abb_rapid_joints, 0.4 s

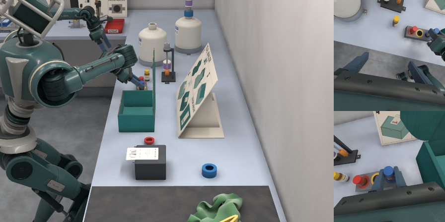R joints 98 -4 -113 88 -124 92 123, 528 18 69, 69 -34 -64, -44 -90 1, 26. L joints 115 69 -105 113 -84 71 14, 476 276 174, 36 -22 -91, -50 -87 1, 110. Torso joints 286. Base. Camera -345 -1696 978, 45 75 -48, 86 -51 0
T_ROB_R: MoveAbsJ [98.4,-4.2,-113.4,87.7,-124.3,92.1,122.6], vmax, fine, tool0;
T_ROB_R: g_MoveTo 26.2;
T_ROB_L: MoveAbsJ [115.3,68.9,-104.5,112.7,-83.6,70.6,14.2], vmax, fine, tool0;
T_ROB_L: g_MoveTo 110.0;
Set_torso [286.0];
Set_base [0.0,0.0,0.0];

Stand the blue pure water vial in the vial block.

T_ROB_R: MoveAbsJ [98.3,-5.1,-115.2,87.1,-123.9,90.7,123.8], vmax, fine, tool0;
T_ROB_R: g_MoveTo 17.0;
T_ROB_L: MoveAbsJ [115.4,68.9,-104.5,112.7,-83.5,70.7,14.2], vmax, fine, tool0;
Set_base [0.0,0.2,0.0];
